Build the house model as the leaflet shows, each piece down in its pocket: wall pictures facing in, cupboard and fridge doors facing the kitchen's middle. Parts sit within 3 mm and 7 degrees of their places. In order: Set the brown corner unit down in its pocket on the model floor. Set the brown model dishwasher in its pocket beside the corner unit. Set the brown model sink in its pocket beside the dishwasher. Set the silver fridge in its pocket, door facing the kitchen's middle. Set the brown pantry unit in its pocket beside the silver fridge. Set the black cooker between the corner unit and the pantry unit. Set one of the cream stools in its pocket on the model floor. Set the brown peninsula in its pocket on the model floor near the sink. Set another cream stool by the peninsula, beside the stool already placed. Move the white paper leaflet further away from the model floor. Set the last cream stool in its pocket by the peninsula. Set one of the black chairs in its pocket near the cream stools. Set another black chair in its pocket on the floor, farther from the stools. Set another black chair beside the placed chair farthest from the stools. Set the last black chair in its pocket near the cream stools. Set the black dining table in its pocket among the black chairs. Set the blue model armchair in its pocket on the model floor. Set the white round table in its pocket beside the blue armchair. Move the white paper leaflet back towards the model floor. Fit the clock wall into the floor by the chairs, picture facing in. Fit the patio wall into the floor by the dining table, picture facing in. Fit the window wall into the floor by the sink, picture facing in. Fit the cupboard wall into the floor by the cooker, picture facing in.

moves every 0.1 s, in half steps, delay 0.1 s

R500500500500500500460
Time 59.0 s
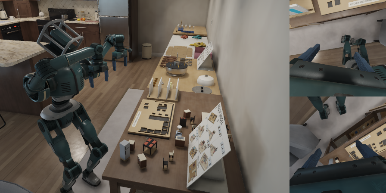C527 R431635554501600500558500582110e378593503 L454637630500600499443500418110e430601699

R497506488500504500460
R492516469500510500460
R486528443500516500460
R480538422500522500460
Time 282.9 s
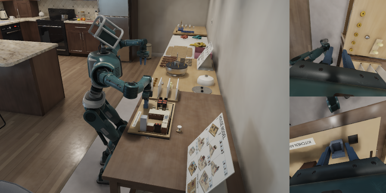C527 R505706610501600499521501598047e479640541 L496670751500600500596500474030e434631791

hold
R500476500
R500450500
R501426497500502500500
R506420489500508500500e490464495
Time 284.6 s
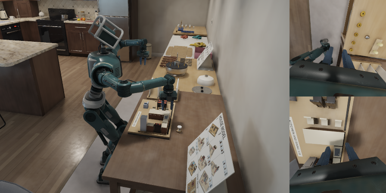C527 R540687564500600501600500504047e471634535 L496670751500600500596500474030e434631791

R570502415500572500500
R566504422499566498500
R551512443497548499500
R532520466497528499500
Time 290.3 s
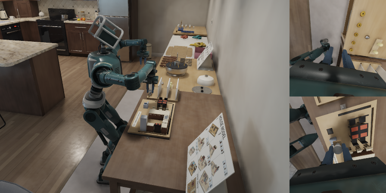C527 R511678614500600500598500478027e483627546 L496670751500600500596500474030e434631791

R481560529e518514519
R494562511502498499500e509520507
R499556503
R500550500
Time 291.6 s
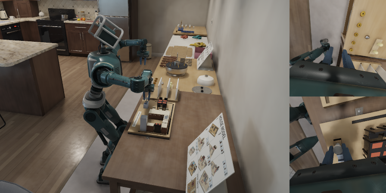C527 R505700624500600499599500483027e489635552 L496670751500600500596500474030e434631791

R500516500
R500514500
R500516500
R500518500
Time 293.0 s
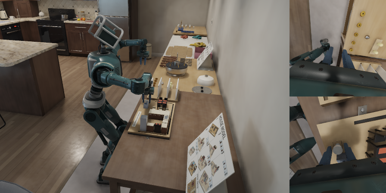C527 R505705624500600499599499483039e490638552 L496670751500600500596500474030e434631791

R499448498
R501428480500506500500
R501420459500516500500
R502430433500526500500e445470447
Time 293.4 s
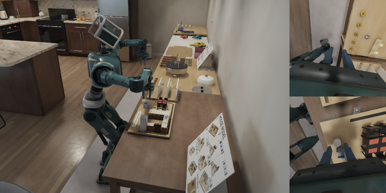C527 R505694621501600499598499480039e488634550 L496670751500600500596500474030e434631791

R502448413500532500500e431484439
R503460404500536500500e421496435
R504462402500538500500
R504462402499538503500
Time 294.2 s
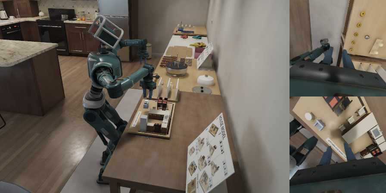C527 R506674582500600501575500434039e458632529 L496670751500600500596500474030e434631791

R502476439498524501500
R502488467
R502496488500504500500
hold
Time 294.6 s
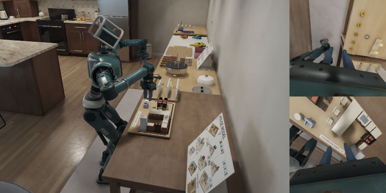C527 R506670572500600500565500424039e450634526 L496670751500600500596500474030e434631791

hold
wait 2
B500498498
B500494491
B501489481
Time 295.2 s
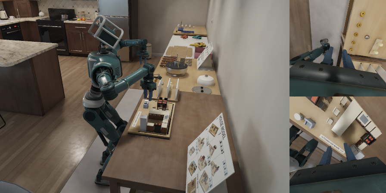C527 R506670571500600500565500424039e450634525 L496670751500600500596500473030e435631791

B501483470
B501477461
B501472454
B501469448
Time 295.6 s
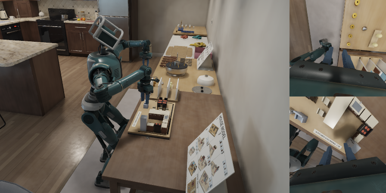C527 R499670558500600500558500419039e440634516 L504670738500600500594500466030e446631782

B501466443
B501464439
B501463438
B501464439
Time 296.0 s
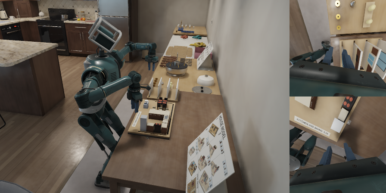C527 R485670534500600500546500411039e417634500 L516670712500600500588500453030e467631761

B501465442
B500468446
B500472452
B501476459
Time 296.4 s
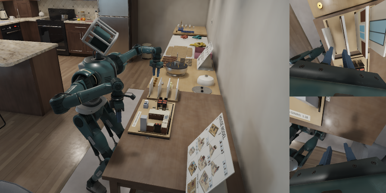C527 R461670506500600500528500404039e391634487 L525670674500600501577500437030e485631735

B501481467
B501486477
B501493487
B501497493
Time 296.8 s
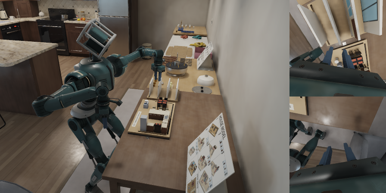C527 R447670494500600500519500402039e374634481 L527670655500600501571500430030e493631719

B504495488
B508488475
B512480459
B516473446
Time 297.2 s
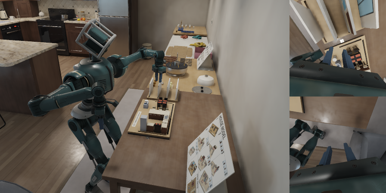C527 R441670489500600500514500401039e369634480 L529670646500600500568500426030e497631712

B519468436
B521466430
B521464426
R498500501 B521463425
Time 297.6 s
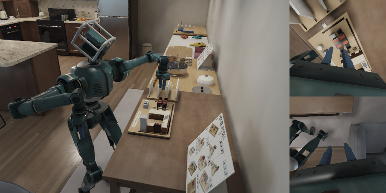C527 R419670470500600500496500400039e346634474 L533670609500600500553500415030e514631680

B520465428
B519468434
B517472442
B514477453
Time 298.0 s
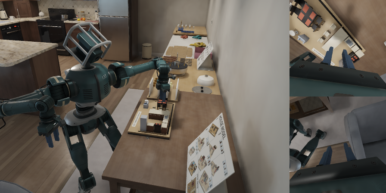C527 R388670454500600500475500403039e318634473 L529670565500600501534500406030e526631639

B510484466
B505491481
hold
hold
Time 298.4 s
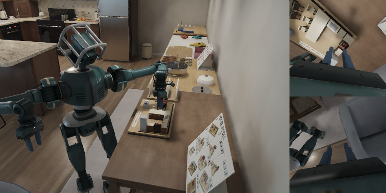C527 R371670448500600500465500406039e304634475 L524670543500600501524500403030e529631617

hold
hold
hold
hold
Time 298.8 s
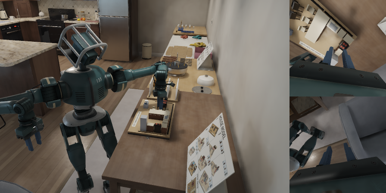C527 R372670448500600500465500406039e305634475 L524670544500600500524500403030e529631617

hold
L513508490490488502515
L529516480477476507500
L545522472466464511500
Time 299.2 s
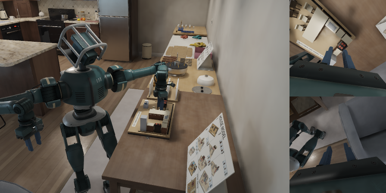C527 R372670448500600500465500406039e305634475 L526671543499600495529496404037e529631618

L553524466459456516500
L558528462457452521500
L557528460456452524500
L557526460455454528500
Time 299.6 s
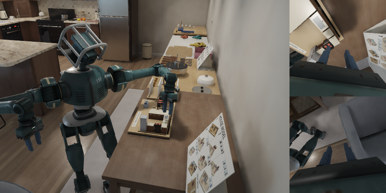C527 R372670448500600500465500406039e304634475 L537677535492594465559476423045e526638625

L557524460457456534500
L560524461457458538500
L558524462459460542500
L558522462459464544500
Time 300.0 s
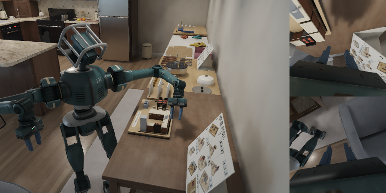C527 R372670448500600500465500406039e304634475 L550682527486575436586477454045e524641629

L558520462460468546500
L557518465461472548500
L556516467463476549500
L558516467464478551500
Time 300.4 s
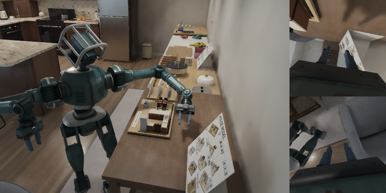C527 R372670448500600500465500406039e304634475 L562686520482549415598500479045e526640625

Re499500498 L560516466462482556500e528528423
L560514466460486557500
L560516468462488556500
L547510466470492544500
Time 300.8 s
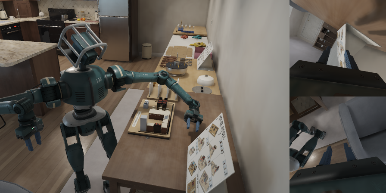C527 R372670448500600500465500406039e304634475 L575690513479516404593534486045e532645608

L527506466480496531500
L512502476489498517500
hold
L502498499
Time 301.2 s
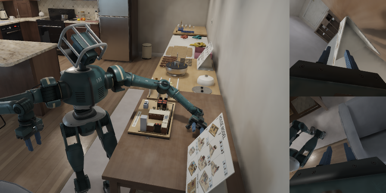C527 R372670448500600500465500406039e304634475 L580692507480500402585550483045e532656592

hold
hold
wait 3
L501500502
hold
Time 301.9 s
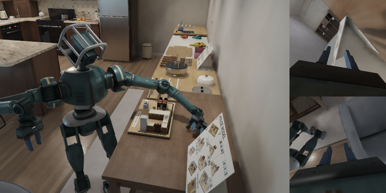C527 R372670448500600500465500406039e304634475 L580691507480500402585550483045e532656592

hold
hold
L496500478500500500494
L491500456
L487500440500500500494
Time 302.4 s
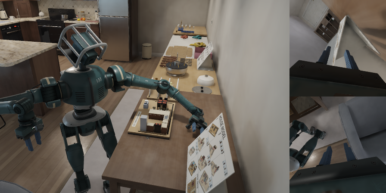C527 R372670448500600500465500406039e305634475 L580691506480500402585550483041e532656592

L489500440
L489500438500500500494
L489500438
L488500442500500500497
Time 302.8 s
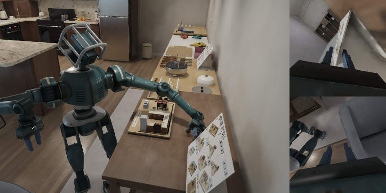C527 R372670448500600500465500406039e304634475 L577691493480500402585550483029e532658584

L490500452
L495500472
hold
hold
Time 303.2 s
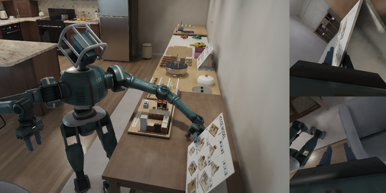C527 R372670448500600500465500406039e304634475 L575691484480500402585550483026e530659576

hold
L500502500500500500494
hold
hold
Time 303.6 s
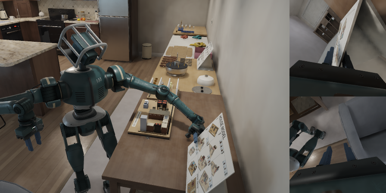C527 R372670448500600500465500406039e304634475 L575692483480500402585550483021e530659576

L500498500500500500494
hold
L500500500500500500495
hold
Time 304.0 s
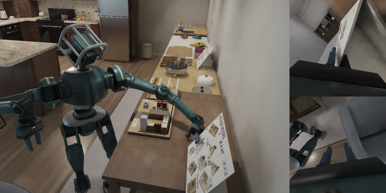C527 R372670448500600500465500406039e304634475 L575691483480500402585550483014e530659576

L500500500500500500497
hold
hold
hold
L500500500499500498497
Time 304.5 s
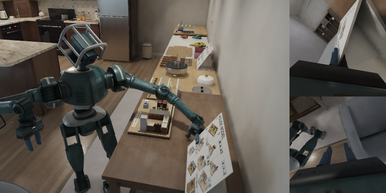C527 R372670448500600500465500406039e304634475 L575691483480500402585550483003e530659576

hold
hold
L500480500499500498504
L500460504e511462528
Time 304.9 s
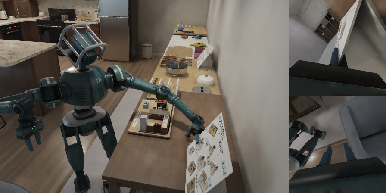C527 R372670448500600500465500406039e304634475 L575691483480500402585550483003e530659576

L505446524
L510450548
L517472575
L521492591496498501500
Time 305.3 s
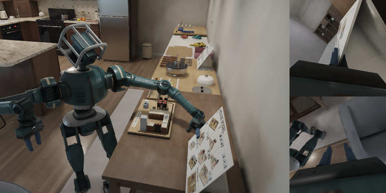C527 R372670448500600500465500406039e305634475 L576683488480502402585550484003e533652584

L519504593
L518508583
L513514561
L508518538
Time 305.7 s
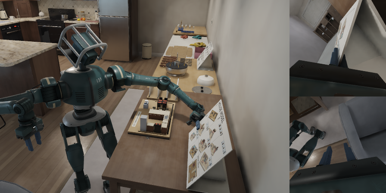C527 R372670448500600500465500406039e305634475 L580683507481502402585550484003e533650596

L501512514
hold
hold
L500498500496500500500
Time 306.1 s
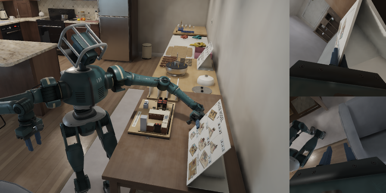C527 R372670448500600500465500406039e305634475 L582686512481502402585550484003e533652598

L500498500
hold
L499496498496500500500
hold
